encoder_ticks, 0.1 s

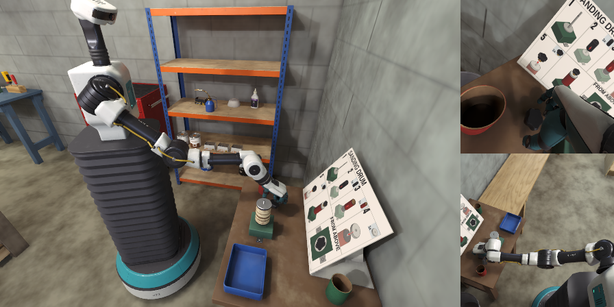R joints 42 9 46 -1 -52 13, 655 -345 35, 1 1 -100, 96 -28 0, 49, tips 15 3 124, 15 91 126, 6 43 73, -10 41 63, -21 39 58. Torso joints 411. Base. Camera 355 -982 717, 13 83 -54, 99 -16 -1
2531,2148,2575,2038,1457,2196,49,15,3,124,15,91,126,6,43,73,-10,41,63,-21,39,58,411,0,0,2048

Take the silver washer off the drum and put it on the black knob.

2496,2159,2688,2044,1403,2273,51,15,2,124,15,92,126,6,43,73,-10,42,65,-21,39,59,411,0,0,2048
